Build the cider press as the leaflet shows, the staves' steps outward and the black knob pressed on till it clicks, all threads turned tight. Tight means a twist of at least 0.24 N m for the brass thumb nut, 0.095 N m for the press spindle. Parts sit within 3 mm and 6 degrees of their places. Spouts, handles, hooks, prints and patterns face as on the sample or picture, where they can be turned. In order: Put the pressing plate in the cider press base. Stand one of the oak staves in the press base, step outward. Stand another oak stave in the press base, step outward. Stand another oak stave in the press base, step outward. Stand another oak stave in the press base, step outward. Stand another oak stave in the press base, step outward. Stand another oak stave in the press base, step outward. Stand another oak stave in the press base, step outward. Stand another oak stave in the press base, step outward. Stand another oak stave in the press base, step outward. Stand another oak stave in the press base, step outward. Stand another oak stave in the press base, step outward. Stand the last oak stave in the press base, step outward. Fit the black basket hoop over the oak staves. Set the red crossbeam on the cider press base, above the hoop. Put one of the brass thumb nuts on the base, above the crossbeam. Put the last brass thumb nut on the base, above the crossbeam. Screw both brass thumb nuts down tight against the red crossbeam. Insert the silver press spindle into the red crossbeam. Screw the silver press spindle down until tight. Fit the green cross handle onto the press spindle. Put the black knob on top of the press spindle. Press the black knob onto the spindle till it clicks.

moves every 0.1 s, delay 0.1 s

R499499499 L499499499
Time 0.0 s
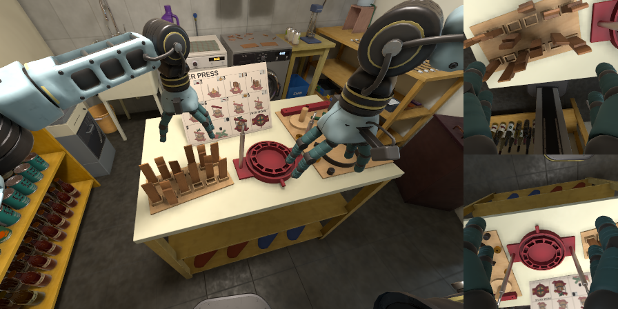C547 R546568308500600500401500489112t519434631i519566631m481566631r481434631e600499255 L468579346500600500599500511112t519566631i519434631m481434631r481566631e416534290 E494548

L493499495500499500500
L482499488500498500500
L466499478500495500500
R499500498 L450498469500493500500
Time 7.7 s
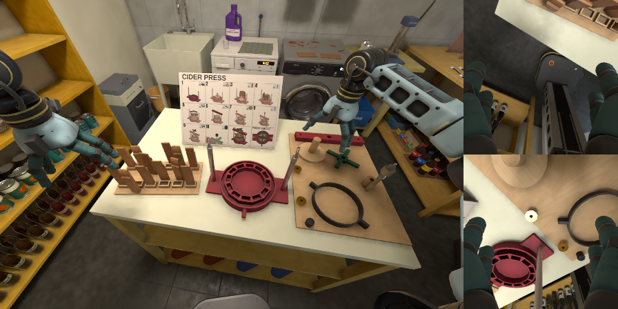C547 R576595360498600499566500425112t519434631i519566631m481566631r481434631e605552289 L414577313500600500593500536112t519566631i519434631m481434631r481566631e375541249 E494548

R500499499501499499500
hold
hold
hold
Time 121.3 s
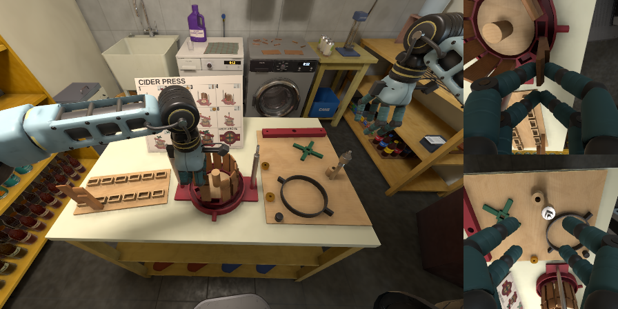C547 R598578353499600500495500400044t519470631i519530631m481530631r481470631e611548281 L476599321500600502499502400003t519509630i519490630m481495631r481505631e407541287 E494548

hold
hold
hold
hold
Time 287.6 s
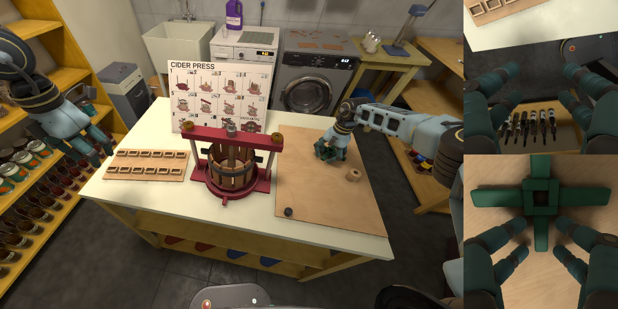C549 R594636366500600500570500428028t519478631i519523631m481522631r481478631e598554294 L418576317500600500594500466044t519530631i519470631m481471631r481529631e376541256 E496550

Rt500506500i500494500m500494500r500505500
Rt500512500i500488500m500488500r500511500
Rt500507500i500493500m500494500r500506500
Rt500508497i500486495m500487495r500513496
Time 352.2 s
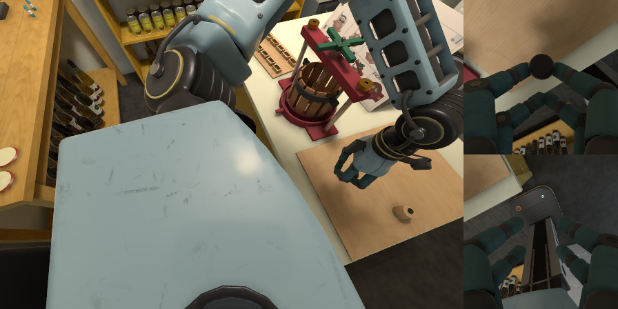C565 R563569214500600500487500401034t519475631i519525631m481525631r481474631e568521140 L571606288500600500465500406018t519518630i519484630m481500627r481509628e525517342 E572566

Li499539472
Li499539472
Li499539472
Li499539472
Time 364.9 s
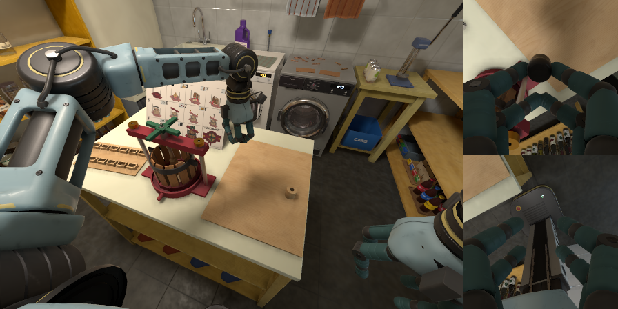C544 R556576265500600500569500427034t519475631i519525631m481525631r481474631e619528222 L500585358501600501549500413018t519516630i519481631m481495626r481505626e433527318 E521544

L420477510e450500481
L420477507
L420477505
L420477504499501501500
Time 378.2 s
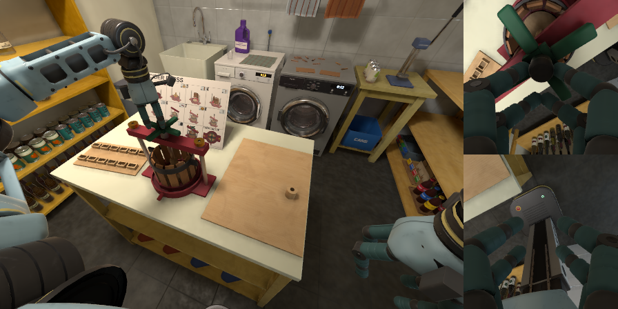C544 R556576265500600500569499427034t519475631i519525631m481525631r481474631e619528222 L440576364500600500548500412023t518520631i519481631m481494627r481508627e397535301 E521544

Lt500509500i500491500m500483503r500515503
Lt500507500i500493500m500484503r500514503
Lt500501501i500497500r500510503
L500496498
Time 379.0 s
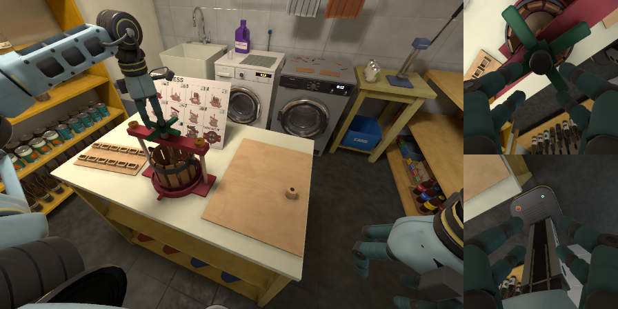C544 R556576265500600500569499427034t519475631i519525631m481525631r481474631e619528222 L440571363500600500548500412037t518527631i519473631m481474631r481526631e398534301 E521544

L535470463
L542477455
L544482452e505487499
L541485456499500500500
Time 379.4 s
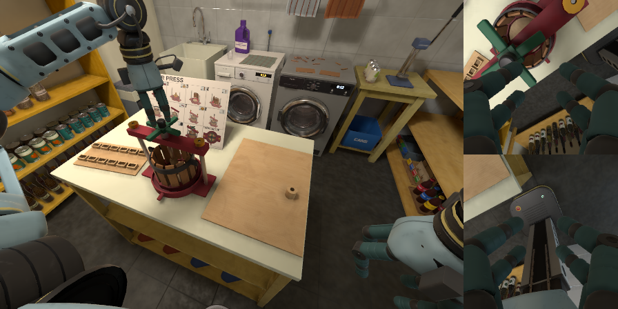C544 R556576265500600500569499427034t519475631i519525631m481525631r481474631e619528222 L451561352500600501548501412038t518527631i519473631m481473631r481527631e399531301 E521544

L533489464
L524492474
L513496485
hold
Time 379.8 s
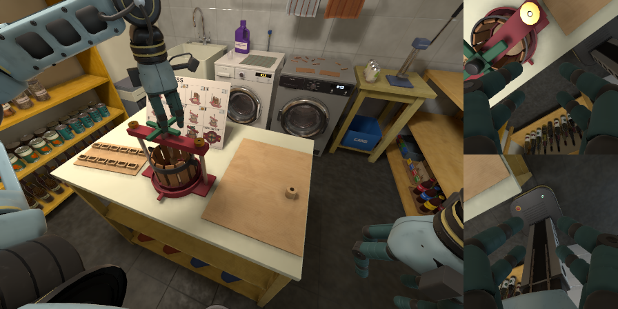C544 R556576266500600500569499427034t519475631i519525631m481525631r481474631e619528223 L462558341500600501548501412038t518527631i519473631m481473631r481527631e401527301 E521544

hold
hold
hold
hold
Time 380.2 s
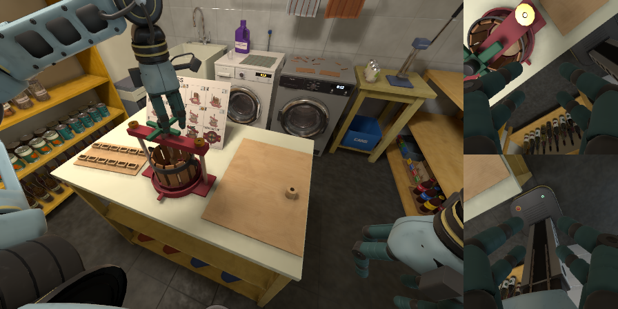C544 R556576265500600500569499427034t519475631i519525631m481525631r481474631e619528222 L462558340500600500548500412038t518527631i519473631m481473631r481527631e401527301 E521544

hold
hold
hold
hold
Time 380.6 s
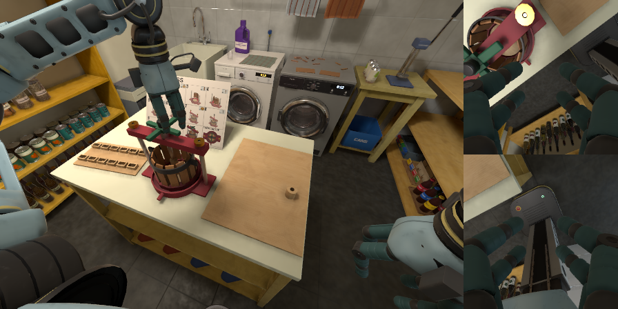C544 R556576265500600500569499427034t519475631i519525631m481525631r481474631e619528222 L462558340500600500548500412038t518527631i519473631m481473631r481527631e401527301 E521544

hold
hold
hold
hold
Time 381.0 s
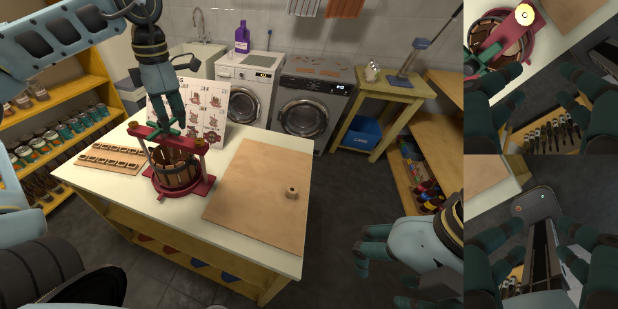C544 R556576265500600500569499427034t519475631i519525631m481525631r481474631e619528222 L462558340500600500548500412038t518527631i519473631m481473631r481527631e401527301 E521544

done
